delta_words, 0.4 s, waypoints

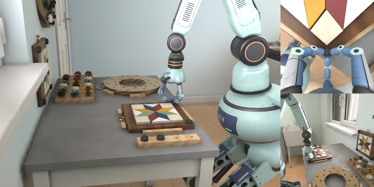R 146 417 1142, 0 100 0, -42 0 91, 18, tips 0 -17 132, 15 8 132, -15 9 132. Base. Camera 443, 0 32 95, 100 -1 0

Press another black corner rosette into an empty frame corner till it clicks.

R down 8 close 14t500514490i482490485m518489485 B500500500
